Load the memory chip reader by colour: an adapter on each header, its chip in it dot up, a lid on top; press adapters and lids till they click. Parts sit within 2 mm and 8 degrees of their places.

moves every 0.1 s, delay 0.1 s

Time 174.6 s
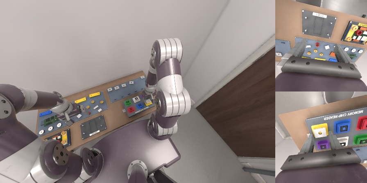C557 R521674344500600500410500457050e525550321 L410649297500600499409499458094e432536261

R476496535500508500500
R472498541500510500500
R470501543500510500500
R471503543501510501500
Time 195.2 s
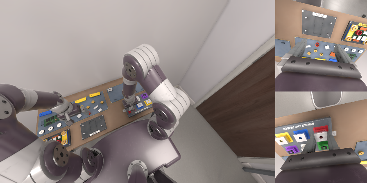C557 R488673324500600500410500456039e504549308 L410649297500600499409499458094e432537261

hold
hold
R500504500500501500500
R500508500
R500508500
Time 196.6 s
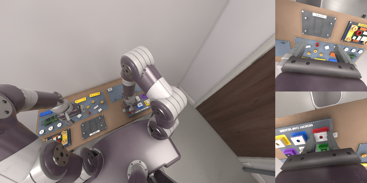C557 R487677325500600501410500457039e501553312 L410649297500600500409499458094e432537262

R501498499
hold
hold
hold
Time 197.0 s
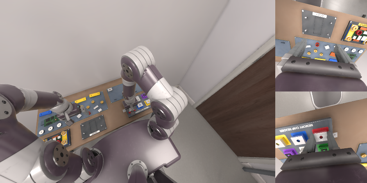C557 R488677324500600500410500457039e501552310 L410649296500600499409499458094e433537261

R501498499500500500511
hold
hold
R500499500
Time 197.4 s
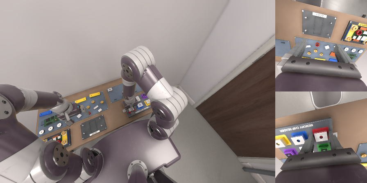C557 R488677324500600500410500457050e502552310 L410649296500600499409499458094e432537261

hold
hold
hold
R499493501
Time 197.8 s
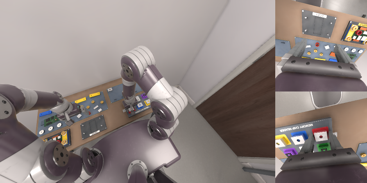C557 R488677324500600500410500457050e502552310 L410649296500600499409499458094e432537261

R495488505
R487487512
R480489520
R472493528
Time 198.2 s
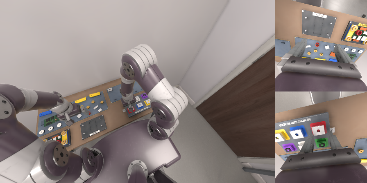C557 R483672328500600500410500457050e502550309 L410649297500600499409499458094e432537261

R467497533
R465499535
R465501535
R465503535
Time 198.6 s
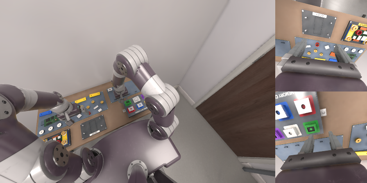C557 R469671343500600500410500457050e497554315 L410649296500600499409499458094e433537261

R465505534
R465506534
R466507534
R466509534
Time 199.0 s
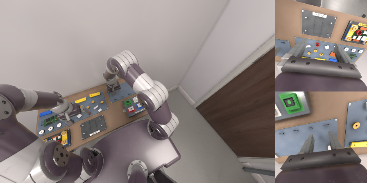C557 R453673358500600500410500457050e488564323 L410649296500600499409499458094e433537261

R466510534
R471510529
R477510522
R485509515
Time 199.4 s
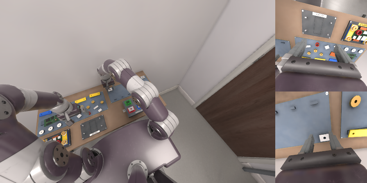C557 R440678372500600499410500457050e481579330 L410649296500600499409499458094e433537260

R492508508
R497504503
hold
hold
